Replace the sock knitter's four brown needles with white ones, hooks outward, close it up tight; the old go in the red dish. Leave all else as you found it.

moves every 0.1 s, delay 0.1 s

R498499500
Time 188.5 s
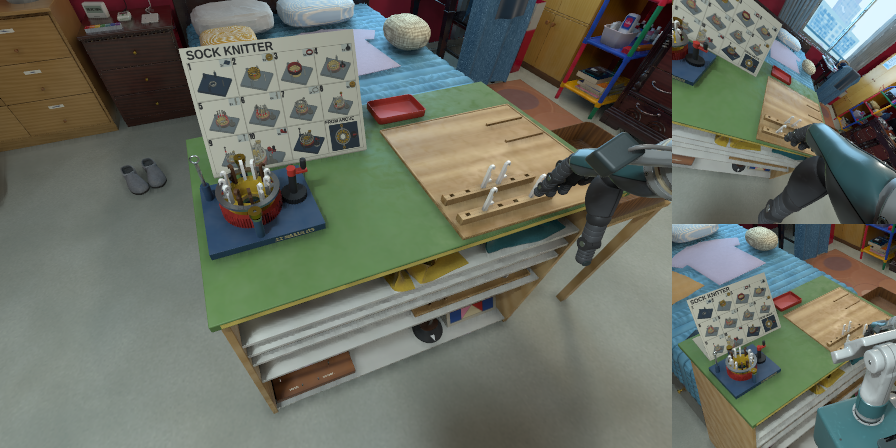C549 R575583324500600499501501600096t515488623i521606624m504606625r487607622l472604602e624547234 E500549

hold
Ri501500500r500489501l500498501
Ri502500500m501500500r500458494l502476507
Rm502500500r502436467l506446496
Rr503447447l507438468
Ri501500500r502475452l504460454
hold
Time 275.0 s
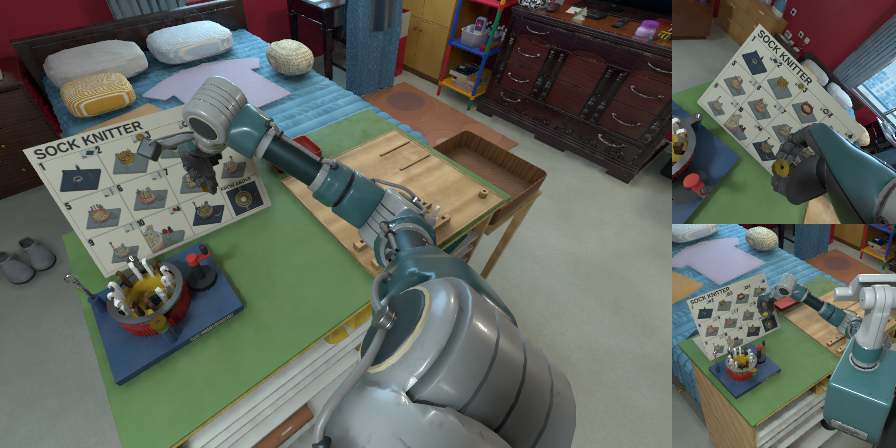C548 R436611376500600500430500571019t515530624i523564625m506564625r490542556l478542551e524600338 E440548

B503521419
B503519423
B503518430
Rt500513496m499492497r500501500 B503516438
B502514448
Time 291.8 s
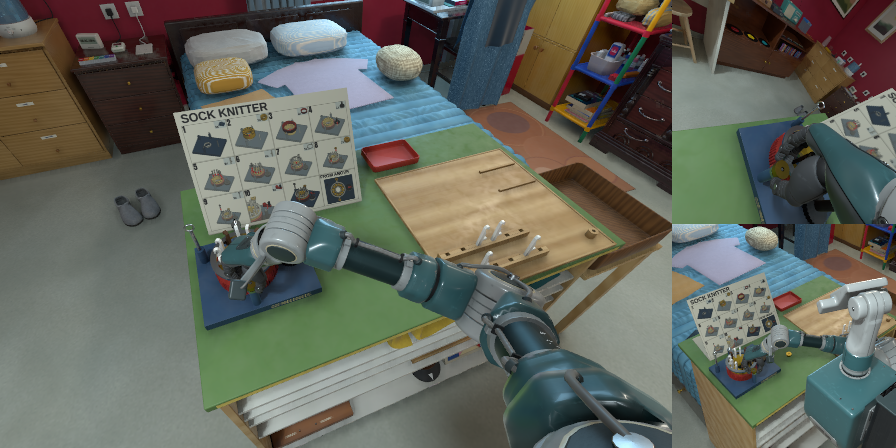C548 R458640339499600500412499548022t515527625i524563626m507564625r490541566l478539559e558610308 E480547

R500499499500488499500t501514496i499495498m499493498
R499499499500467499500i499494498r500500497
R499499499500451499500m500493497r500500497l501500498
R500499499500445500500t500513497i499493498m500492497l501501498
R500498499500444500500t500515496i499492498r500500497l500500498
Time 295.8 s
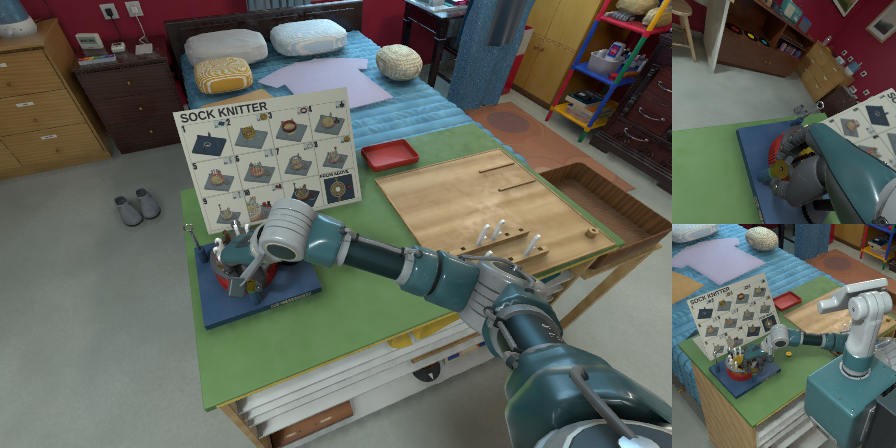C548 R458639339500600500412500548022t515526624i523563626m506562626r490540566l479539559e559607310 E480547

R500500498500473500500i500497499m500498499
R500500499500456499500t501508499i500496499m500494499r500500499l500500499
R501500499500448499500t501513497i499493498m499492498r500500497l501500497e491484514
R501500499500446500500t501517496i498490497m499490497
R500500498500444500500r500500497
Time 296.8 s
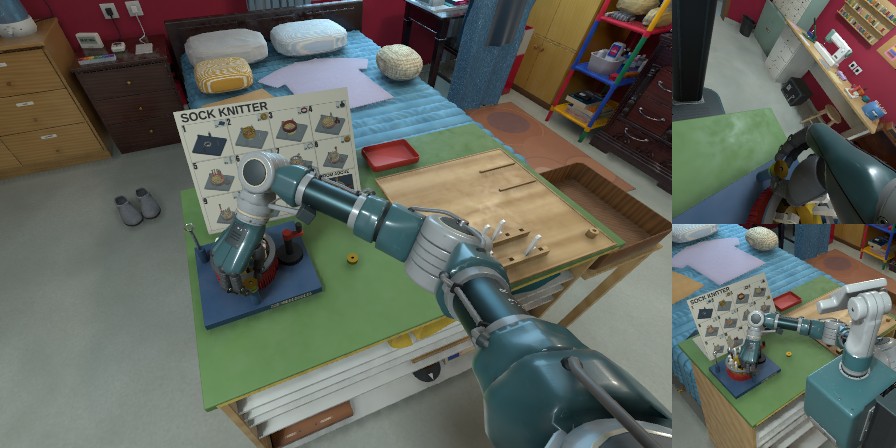C548 R459639339500600500461500408018t515528624i524562626m506560626r490540560l479539554e534593322 E480547

R500500499500467499500i498489497r500501497l500501498
hold
hold
Rt500515496i499490497l500501499
Rt500507498i500495498m500496498
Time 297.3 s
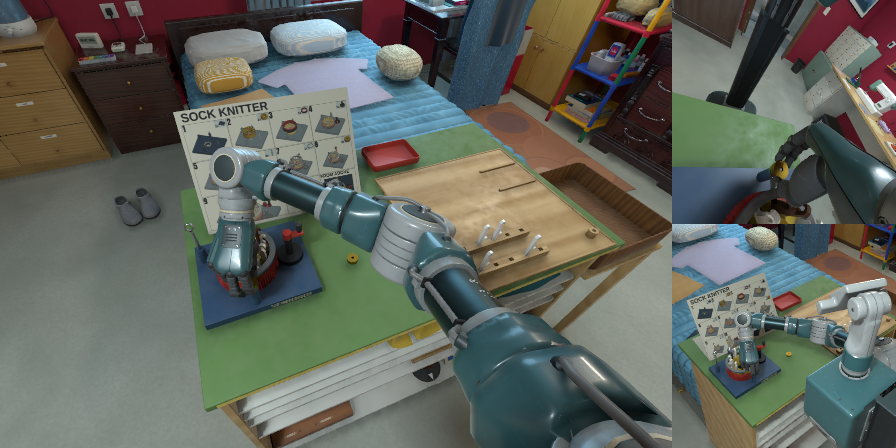C548 R459639339500600499489499401018t515528624i523562626m506560626r490541557l479540552e526590323 E480547

R500500499500505500500t501500500i500501500m500499500l500500501
R500500500500523500500t500499500m500501500l500499501
R500500500501542500500t500499500i499502500m500502500e539513497
R501500499501554500500t500498500i500502500m500502500
R500499499500557501500t501497500i500503500m500502500
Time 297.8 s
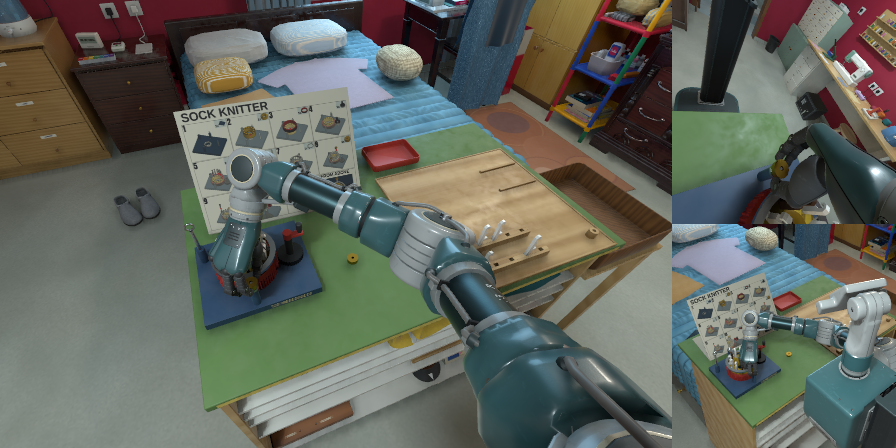C548 R459639339501600500445501416024t515526624i523564626m506565626r490541557l478540553e538594322 E480547

R499499499500558501500t500496500i500507499m500506499r500500502l501500502
R499499499500557501500t500499500i500505499m500506498r500501505l500500503
R499499498500556501500r500500505l500499503
R498499498500555502500m501501500l500500502
R498499498500555502500t500501500r500500502l500500502e515522480
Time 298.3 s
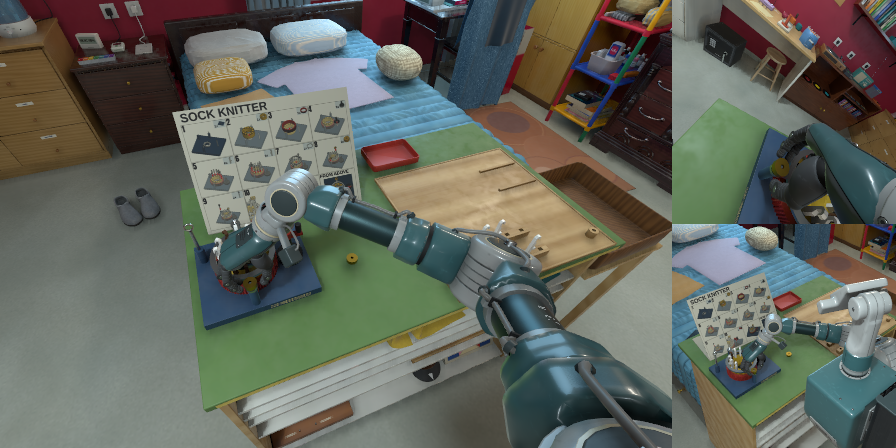C548 R459639339501600500400501498032t515524624i524570625m506571625r490541562l478539556e558601315 E480547

R498499498501553501500r500500502l501500502
R498499498501537501500i500499500m500499500
R498498499501517501500r500500502l500500502
Rr500500502l500500502
hold
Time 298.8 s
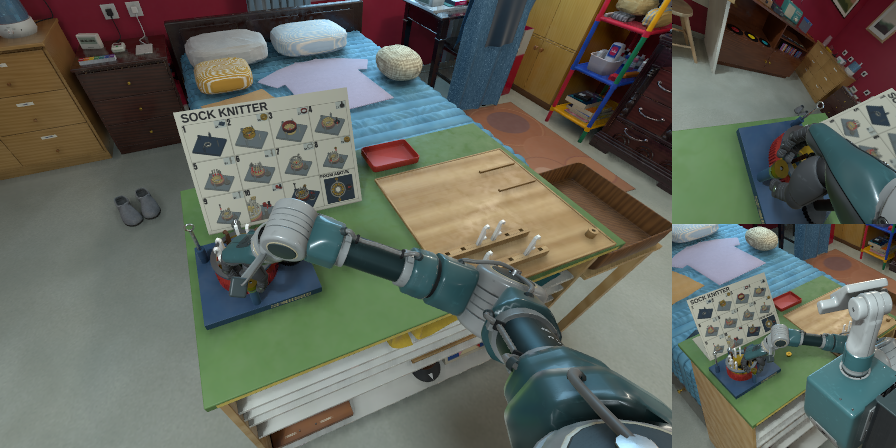C548 R458639339499600500412500548030t515524624i524569625m507570625r490541565l478539559e558608310 E480547

hold
Rt500504500i500496500m500495500
hold
Ri500496500m500495500
Rt500503500i500496500m500495500
Rt500499500i500496500m500495500
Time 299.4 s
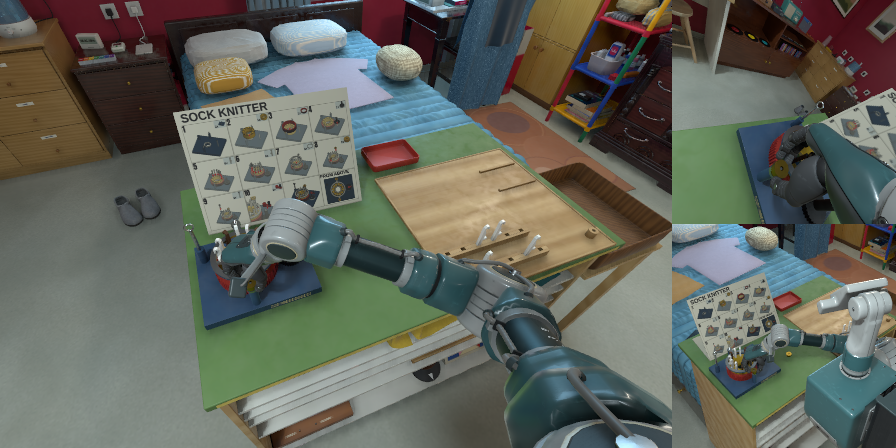C548 R458639339500600500412500548023t515527624i524565625m506565625r490541566l479539559e558608310 E480547

Ri500496500m500499500
R500500499500490500500t500503500i500499500m500498499
R500501498500470499500t501511498i499498499m500496498r500500499l500500499
R501500499500453499500t501516496i499494498m499492497r500500497l501500497e498483513
R500500499500445500500t501516495i499492497m499491496
R499500499500443500500t500516495i499490497m499490496r499500497
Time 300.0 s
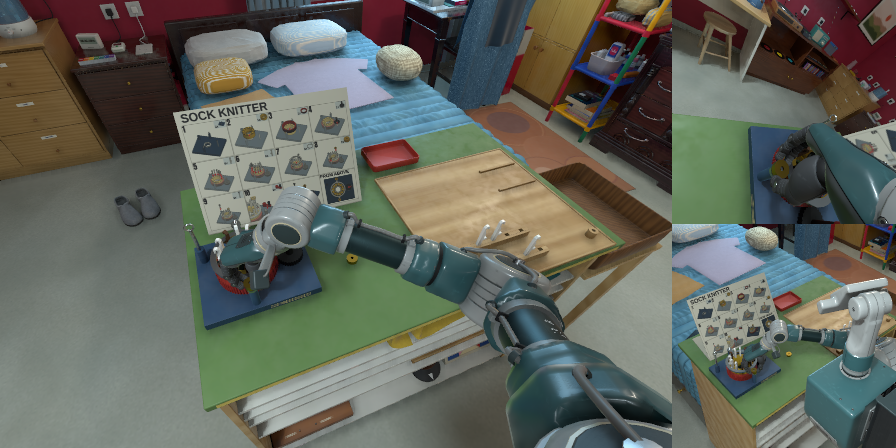C548 R458639339501600500401501515019t516529624i523563625m506563625r490541565l479539558e559604313 E480547

R499499499500443500500r499500497l501500498
R499499499500443500500l500500498
R499500499500443500500r500500497l500500498
R499500498500442500500t499516496r500501497l500500498
R499500498500442500500
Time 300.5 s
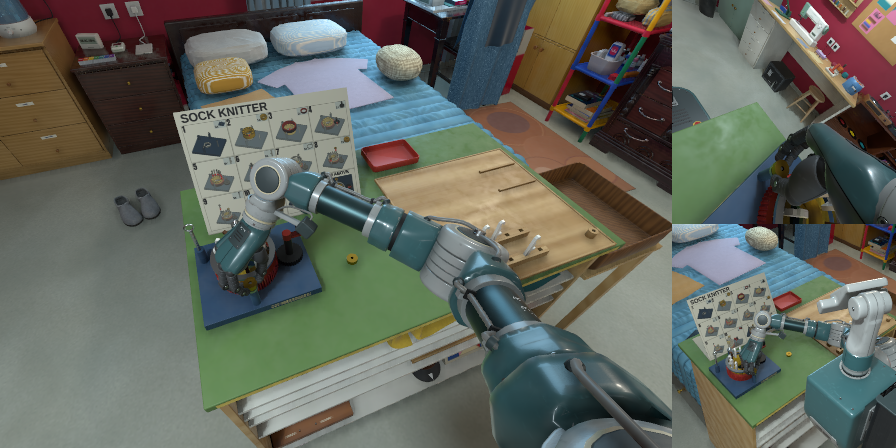C548 R458639339500600500432500427018t516529624i524562625m506562625r490541560l479539555e542597320 E480547

R499499498500453499500t499516495i499492498r500501497l500501498
R499499498500473499500
hold
Rt498517495r500501499l500501499
hold
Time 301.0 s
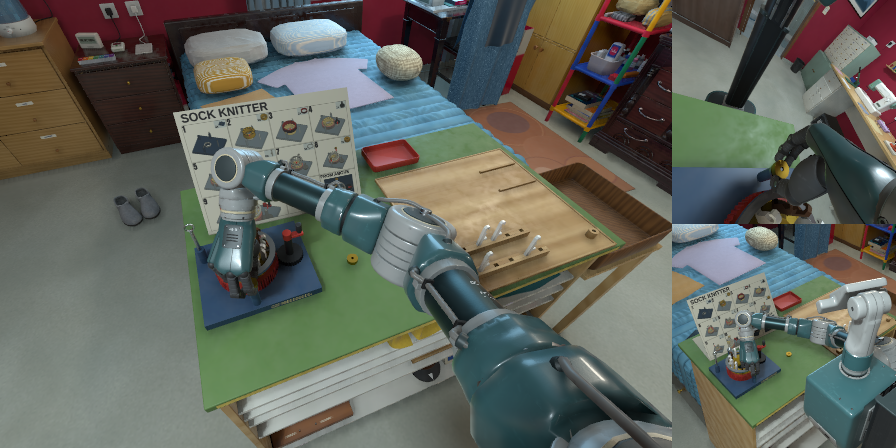C548 R459639339500600499488499401018t516529624i524561625m506562625r490542557l478540552e526591322 E480547

Rt499512497i499496498m500495498
Rt500504499i500498499m500498499
R499500499500503500500t501500500i500501500m500501500r500499500l500499501
R499500499500520500500t500499500i500501500m500501500
R499500499500540500500t500499500i500502500m500502500
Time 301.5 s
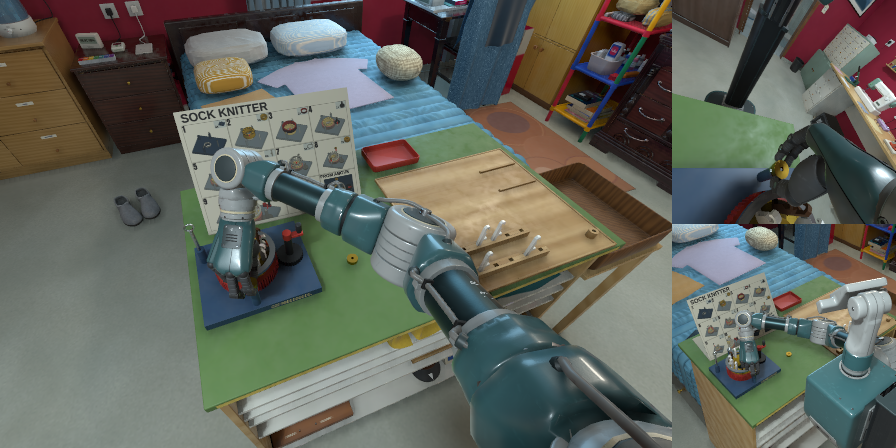C548 R459639339500600500479500402021t516527625i524563625m506563625r490542557l478540552e528592322 E480547

R501500499500553500500t500498500i500502500m500502500e549518493
R501500499500556500500t500496500i500506500m500505500r500500501
R500499499500557501500t500497500i499507500r500500503l501500502
R499500499500557501500t499499500i499505500m500504500r500499503l501498503
R499499499500556501500i499501500r500499507l501499505
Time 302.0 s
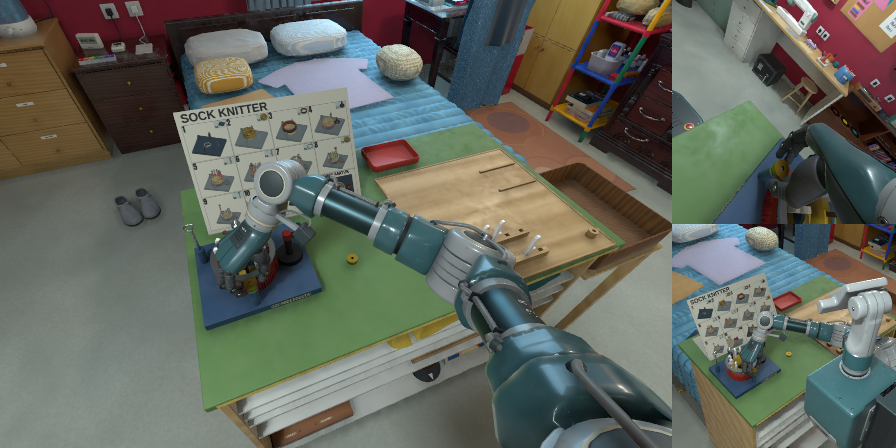C548 R458639339500600500413500451030t516523625i524569625m506568625r490541559l478540553e547599318 E480547

R499499498500555501500
R499499498500554501500m501500500
R499500499501553501500r500500502l500500502
R499499500501539501500r500500502
R499499499501519500500
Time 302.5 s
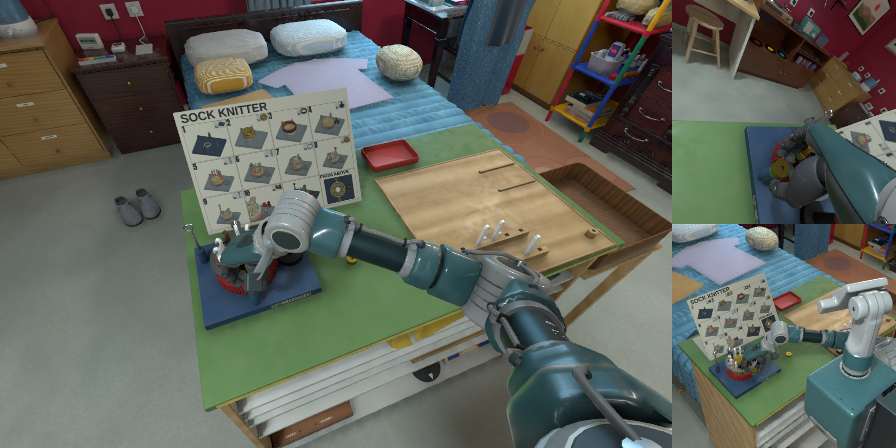C548 R458639339499600500410499544030t515524625i523569625m507569625r490540565l478539559e559607311 E480547

hold
hold
hold
R499500498500500500500t500505500i500497500m500496500
Rt500506500i500496500m500495500
R499500499
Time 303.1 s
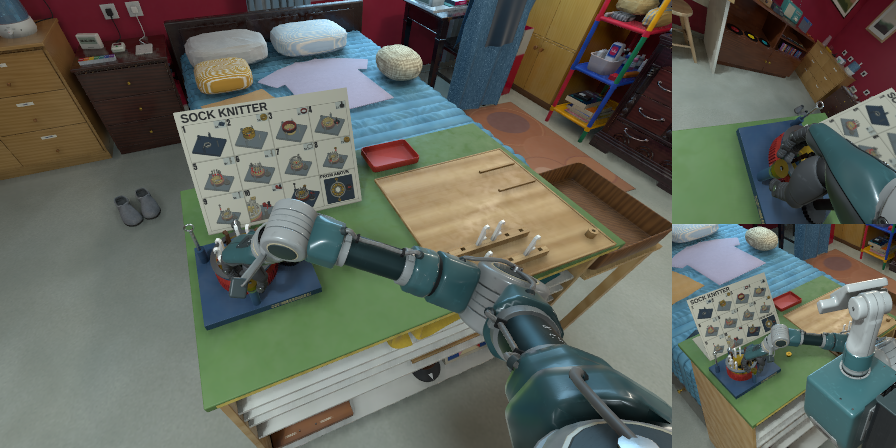C548 R458639339499600500412500548027t515526625i523568625m507567625r490540566l478539559e559607310 E480547

Rt500505500i500496500m500495500
R499500499500494500500t500500499i500496500m499500500
R500500498500475499500t500502499i500501500m500499499
R500500499500457499500t500509497i500498499m500497498r500500499
R500499500501448500500t501515496i499496498m500492497r500500497l501501498
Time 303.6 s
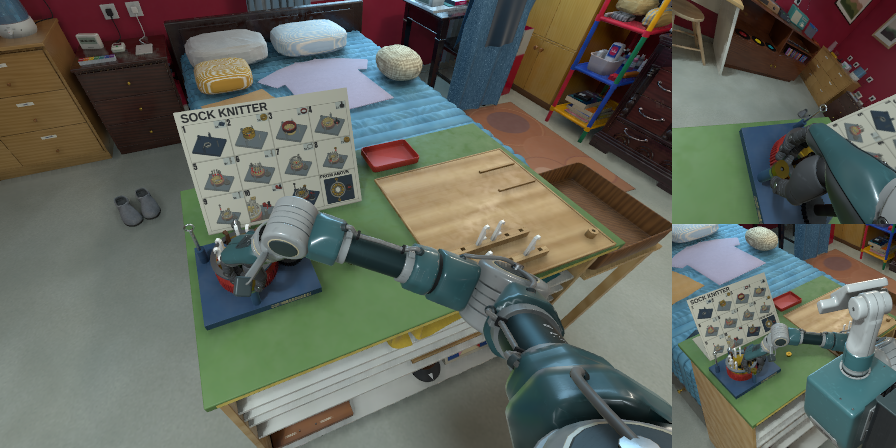C547 R458639339500600500407500536022t515528624i523564625m506565626r490540566l478539559e559606311 E480547

R499499500500446501500t501517495i499493498m499491497
R499499499500445500500r500500497l501501497
R499499499500444500500t499516495r500500497
R499499499500443500500m500492497r500500497l500500498
R499499498500442500500t498515495r500500497l500500498
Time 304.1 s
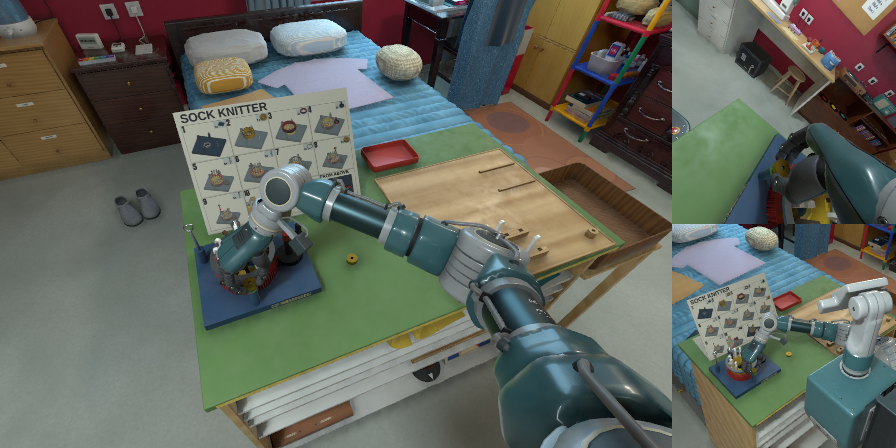C548 R459640339500600500420500440018t517531624i523563625m506564625r490540562l479540556e545596320 E480547

R498499498500442500500r500500497l500500498
R498499498500446499500
R499499497500465499500t497516495r500501497l500501498
R499499497500485499500
hold
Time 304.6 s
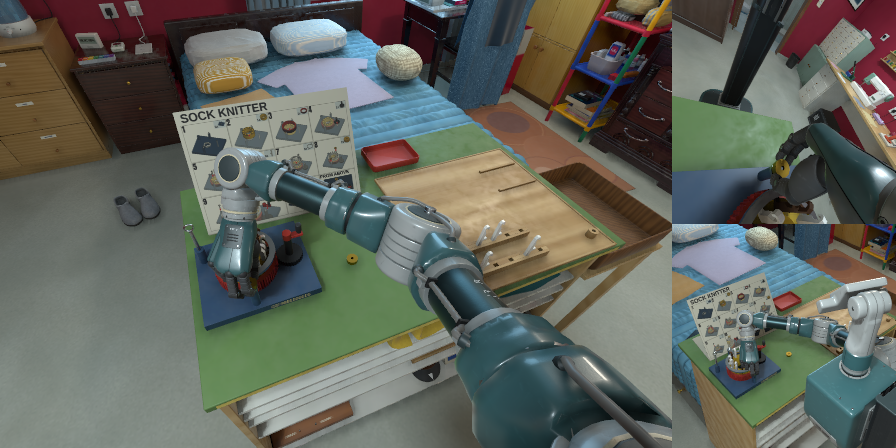C548 R459639339500600500487500401018t517530624i523563625m506563625r490541558l479541553e527590323 E480547

Rr499501499l500501498
hold
Rt499508498i500497499m500496499r500501500l500500499
Rt501500500i500501500m500499500r501499500l500499501
R498499498500512500500t500499500m500501500
R499500498500533500500t500499500i500502500m500502500
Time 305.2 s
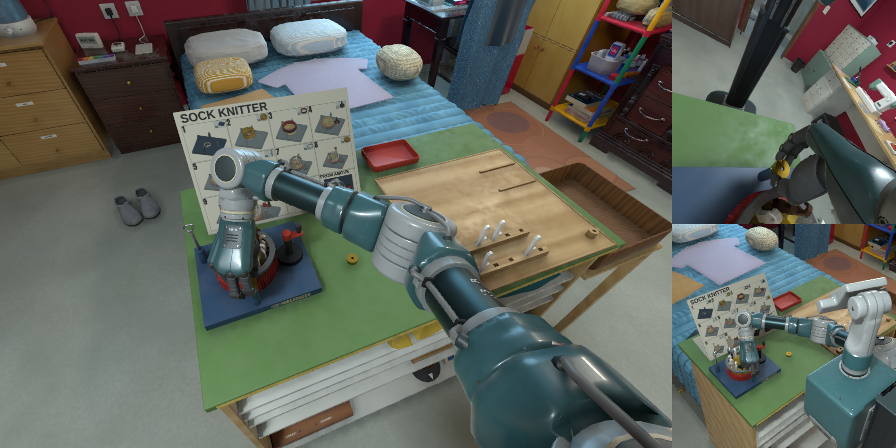C548 R459639339500600500488500401019t517529624i523563625m506564625r490542557l478541551e526590323 E480547

R500500499500549500500t499499500i500502500m500503500
R501500499500555500500t499499500i500503500m500504500e552517492
R500499499500557501500t500498499
R500500498500557501500i500501500
R500499498500556501500t500499500i500501500r500500502l501500502
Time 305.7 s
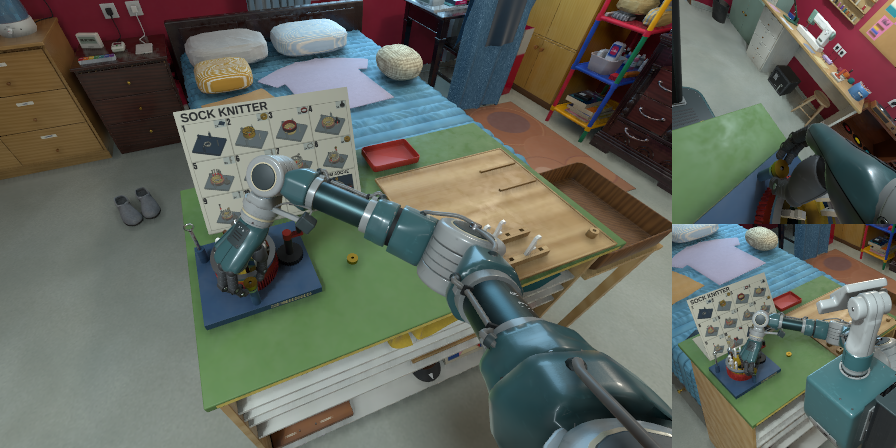C548 R458639339500600500417500444027t516526624i523567625m506568625r491541557l478541552e551598318 E480547

R499500498500555501500t499499500m500501500r499499503l500500502
R499500499500555501500i500502500r499500507l501499505e519520481
R499500499500555501500t499500500l500499503e506527479
R499499499500546501500r500500504l500500503
R499499499501527500500r500500502l500500502
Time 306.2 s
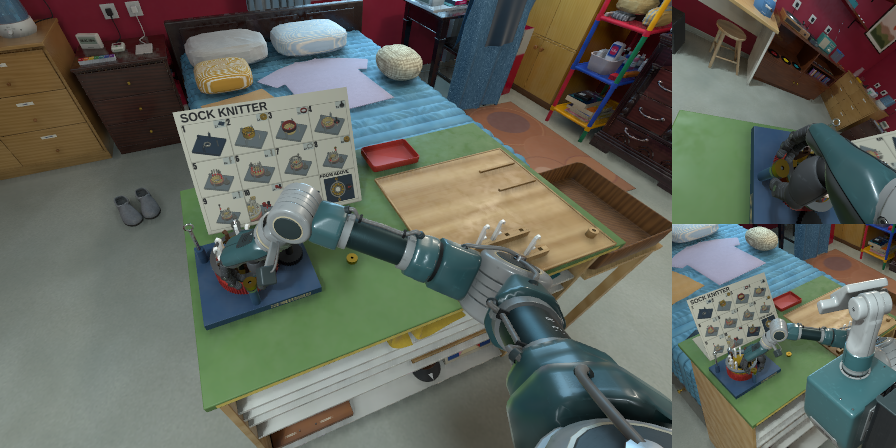C548 R458639339499600499406500535029t515525624i523569625m506569625r490540563l478540556e559607310 E480547

Rr500500502
hold
Rl500500501
Rt500501500m500498500l501499501
Rt500504500i500497500m500496500
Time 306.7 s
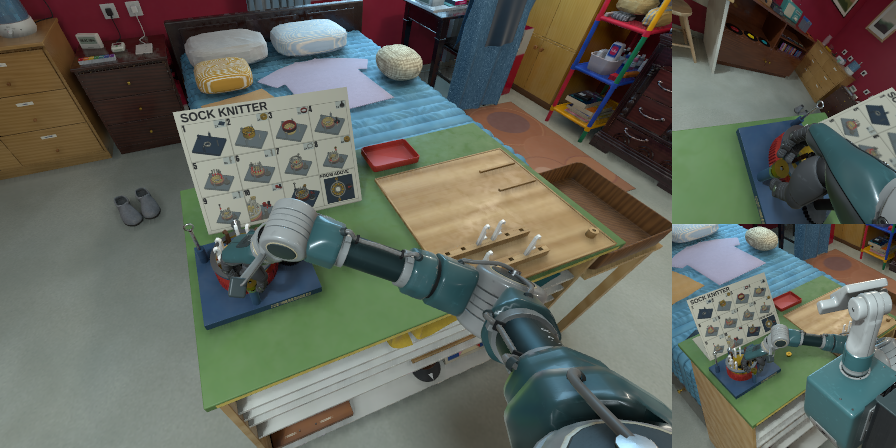C548 R458639339500600500412500548029t515525624i523569625m506569625r490540566l478540558e558608309 E480547

Rm500496500
Rm500496500
Rt500503500i500497500m500496500
Rt500499500m500495500
R499499499500498500500i500497501m500501500
R500500499500480500500t500502499i500501500m500499499
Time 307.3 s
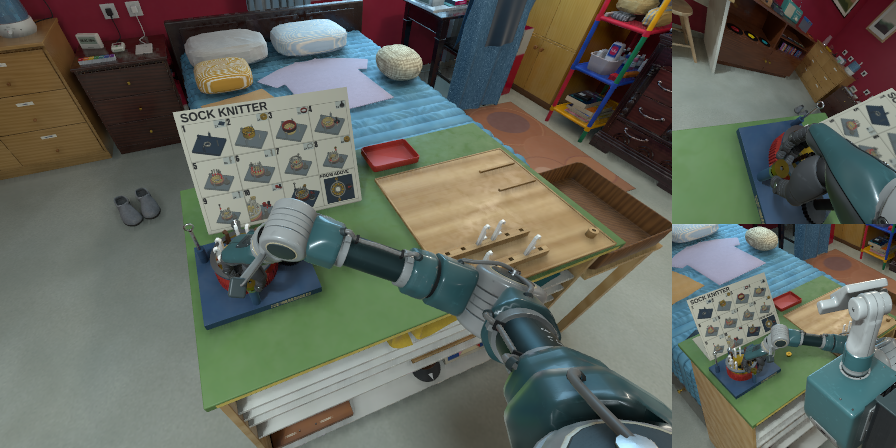C548 R458639339500600500412500548022t515527624i524565625m506564626r490540566l479539559e558608310 E480547

R500500498500460499500t501510498i500498499m500496498r500500498l500501499
R500500499500447500500t501516496i499495498m500492497r500500497l500500497
R499499499500444500500t501516496i499493498m500491497
R499499499500443500500m500491497r500500497l501500497
R499499498500443500500t500514496r500500497
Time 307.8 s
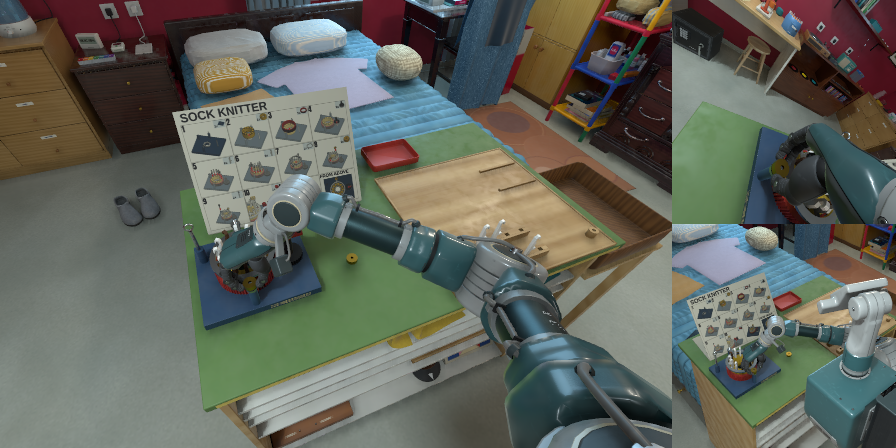C548 R458639339501600500401501486019t516531624i523564625m506564625r490540563l479539557e556601315 E480547

R499499498500443500500l501501498
R499499498500443500500r500500497l500500498
R499500498500443500500
R499499498500445500500r500501497l500500498
R500499498500463500500
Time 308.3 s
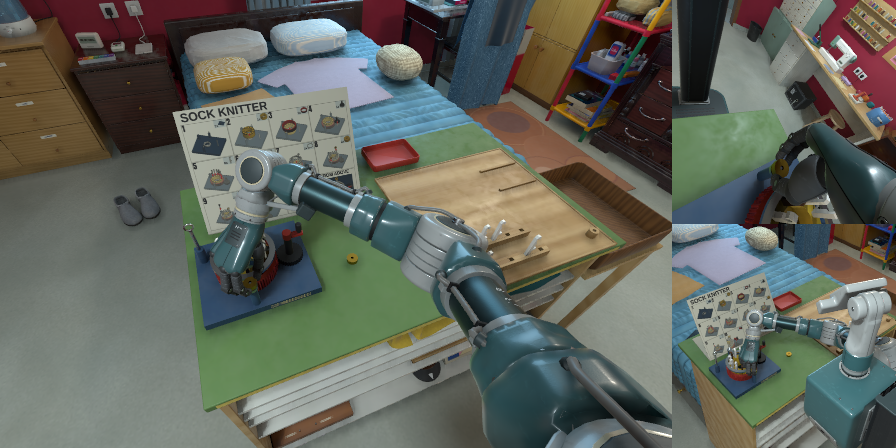C548 R458639339500600500466499406018t517530624i523564625m506563625r490540559l479539553e530592322 E480547

R500499498500484499500
Rt498515495r500501498l500501499
hold
R500500498501500500500
Rt499516495i499496499r499501499l500501499
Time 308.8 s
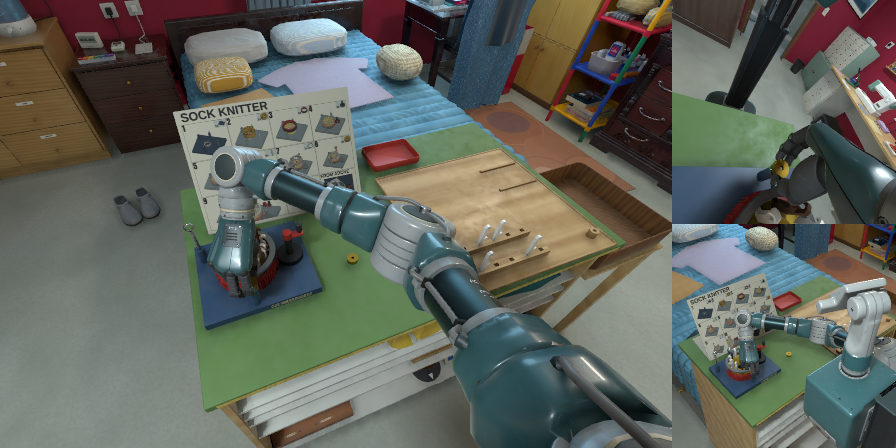C548 R459639339500600499488499401018t516530624i523563625m506563625r490541557l479540552e526590322 E480547

hold
Rt499509497i500498499m500495498r500501500
Rt500501500i500499500m500499500r501500500l500499501
R499500498501511499500t500499500i500501500m500501500
R500500498501531500500t500499500i500502500m500502500r500499500
R500500499500548500500t500499500i500503500m500503500
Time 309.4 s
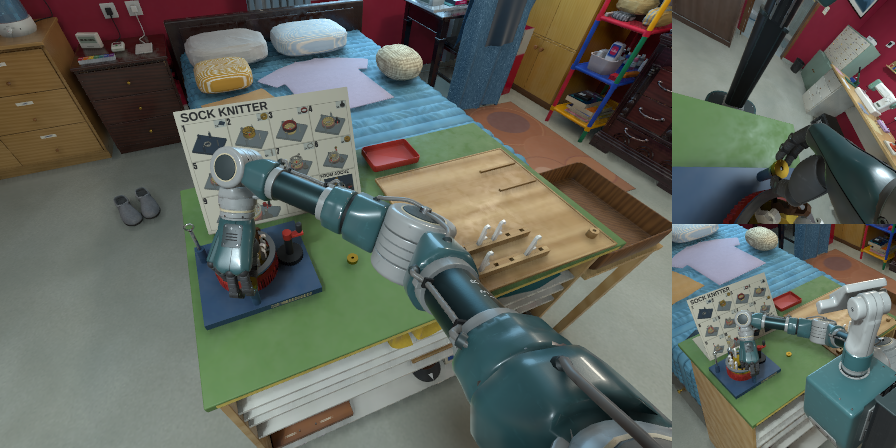C548 R459639339500600500479500402022t516527624i524564625m506564625r491542556l478540552e531592322 E480547

R501500499500556500500t500498500i500503500m500503500e551518491
R500500499500557500500i500501500m500503500
R500499499500557501500
R499499499500557501500i500501500m500502500r500499504l501499503
R499499499500556501500
